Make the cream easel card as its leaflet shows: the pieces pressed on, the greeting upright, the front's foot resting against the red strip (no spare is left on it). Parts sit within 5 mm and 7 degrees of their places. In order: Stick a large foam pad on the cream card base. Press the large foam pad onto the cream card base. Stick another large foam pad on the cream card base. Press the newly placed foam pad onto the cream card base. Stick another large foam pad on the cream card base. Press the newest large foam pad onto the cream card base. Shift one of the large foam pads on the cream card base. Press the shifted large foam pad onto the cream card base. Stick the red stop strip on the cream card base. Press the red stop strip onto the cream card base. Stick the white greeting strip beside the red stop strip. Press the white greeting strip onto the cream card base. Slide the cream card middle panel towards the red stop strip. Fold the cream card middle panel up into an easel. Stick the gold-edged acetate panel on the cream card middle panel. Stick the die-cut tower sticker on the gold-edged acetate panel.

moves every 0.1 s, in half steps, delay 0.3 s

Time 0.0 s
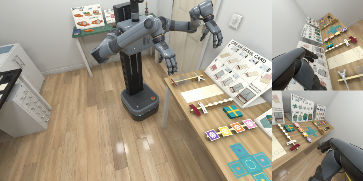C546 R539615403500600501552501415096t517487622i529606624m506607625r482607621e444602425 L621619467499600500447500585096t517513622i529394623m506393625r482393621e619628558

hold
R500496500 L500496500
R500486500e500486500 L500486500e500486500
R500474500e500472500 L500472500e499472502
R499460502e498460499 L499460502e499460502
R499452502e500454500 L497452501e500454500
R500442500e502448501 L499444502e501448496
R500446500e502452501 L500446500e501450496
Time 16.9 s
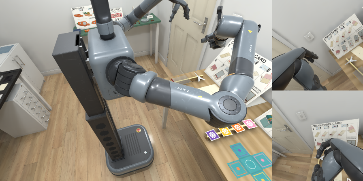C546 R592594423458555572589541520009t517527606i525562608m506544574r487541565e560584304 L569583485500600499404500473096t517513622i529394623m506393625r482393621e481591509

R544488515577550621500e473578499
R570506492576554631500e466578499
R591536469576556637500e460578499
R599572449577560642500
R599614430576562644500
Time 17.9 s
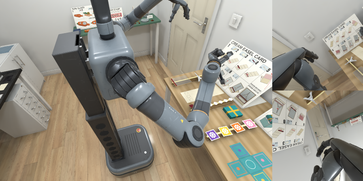C546 R626614415591475534476535590014t517525607i526567609m506544575r487541567e543621304 L569583485500600499404500473096t517513622i529394623m506393625r482393621e481591509

R508580437567572584500e492512510
R499566447561570575500e498508512
R489560456555568567500e498506512
R481556462550564559500e499506510
R477550467544562553500e499506508
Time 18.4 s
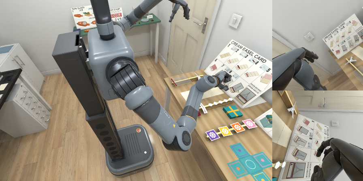C546 R630652392577563486538474589014t517525607i526567609m506544575r487541567e534631305 L569582485500600499404500473096t517513622i529394623m506393625r482393621e481591509

R473544474535556548500e501504511
R471538480528550541500e501504511
R472532484524546535500e499504508
R475526487518538529500e500502506
R478520490513530523500e501502504
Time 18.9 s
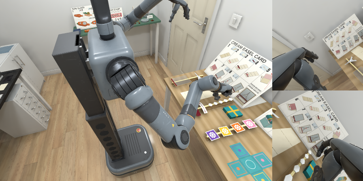C546 R623667383526596489589480541014t517525607i526567609m506544575r487541567e534632307 L569582485500600499404500473096t517513622i529394623m506393625r482393621e481591509

R482514492511524518500e501502504
R487510496506516513500e501502503
R494504498502508507500e501500503
R498502499499504502500
hold
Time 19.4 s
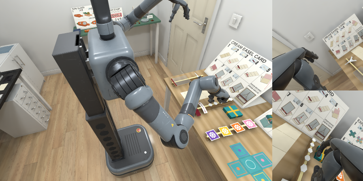C546 R616673381503600499599497512014t517525607i526567609m506544575r487541567e533633308 L569583485500600499404500473096t517513622i529394623m506393625r482393621e481591509

R500500500500500500500
hold
R500500500
R497508501
R496518505
R494528511
R494532513
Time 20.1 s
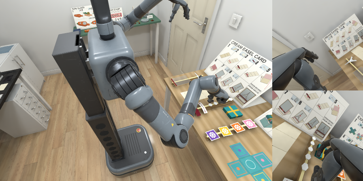C546 R615674381500600500600500507014t517525607i526567609m506544575r487541567e533633309 L569583485500600499404500473096t517513622i529394623m506393625r482393621e481591509

R492528510
R494520506
R497510503
hold
hold
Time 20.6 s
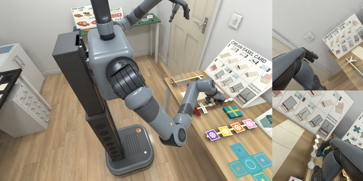C546 R614681383500600500600500507014t517525607i526567609m506544575r487541567e532635311 L569583485500600499404500473096t517513622i529394623m506393625r482393621e481591509

R500510500
R501520498501500498500
R501524498
R501522498501500496500
R500518500
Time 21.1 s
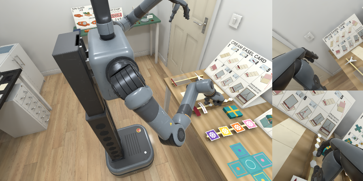C546 R613683383500600500600500507014t517525607i526567609m506544575r487541567e531636312 L569583485500600499404500473096t517513622i529394623m506393625r482393621e481591509

R500514500
R500510500
R498508499
hold
Ri500501501
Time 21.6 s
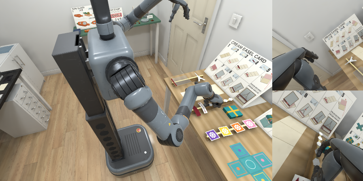C546 R614687383503600501600497507013t517525607i526566608m506544575r487541567e530637312 L569582485500600499404500473096t517513622i529394623m506393625r482393621e481591509

Rt500502501i500499501
Rt500505501i500496501
hold
Rt500504500i500495500
Ri499495500
Ri499495500
Rt500498500i500499500
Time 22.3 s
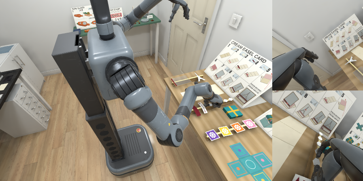C546 R614687383503600501600497507011t517527608i526565609m506544575r487541567e530637312 L569582485500600499404500473096t517513622i529394623m506393625r482393621e481591509

Rt501500499i500498498m500500498r500500498
Rt501502499i500498498m500500497r500500497
R499500497t501504499i500497498
R498490499t501503500i500497499m500500497r500500497
R497476501i500496499m500500497r500500497e508492494
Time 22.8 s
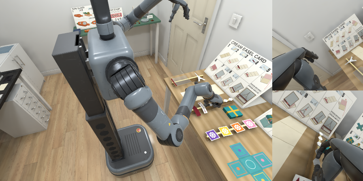C546 R614687384502600501600498507008t517528607i525561609m506544575r487541567e530637312 L569582485500600499404500473096t517513622i529394623m506393625r482393621e481591509

R495468509t500503499m500500497
R482472521t500504499i500496499m500500497r500500497
R471480537m500500497
R459490552499500502500
R452496560i500496498m500500497r500501498
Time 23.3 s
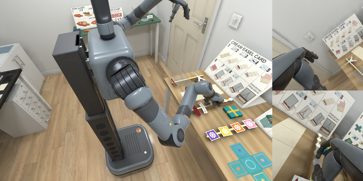C546 R613684384502600501600498507007t517529607i525560609m506544570r487541562e531636311 L569583485500600499404500473096t517513622i529394623m506393625r482393621e481591509

R445500570
R441502575499500502500e496512543
R438508576
R442518573
R449532563
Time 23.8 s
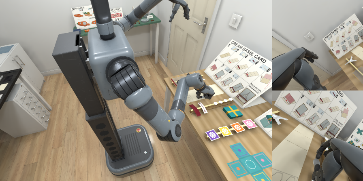C546 R602681398501600500600499507006t517529608i525560609m506544566r487542559e529639319 L569583485500600499404500473096t517513622i529394623m506393625r482393621e481591509

R459540552
R471536537
R480524523
R490512511
R497506503
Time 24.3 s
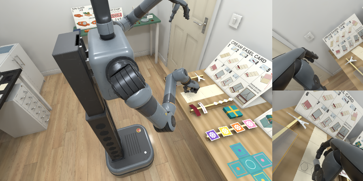C546 R587687416500600500600500507006t517529608i525559609m506544565r487542558e526642331 L569583485500600499404500473096t517513622i529394623m506393625r482393621e481591509

hold
hold
R500508500500498500500
R500518500
R501520498
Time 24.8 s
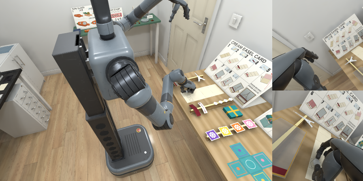C546 R585691419500600500600500507006t517529608i525559609m506544565r487542558e525643333 L569583485500600499404500473096t517513622i529394623m506393625r482393621e481591509

R501514498
R500506500t501505498i500496499
hold
R500502500
hold
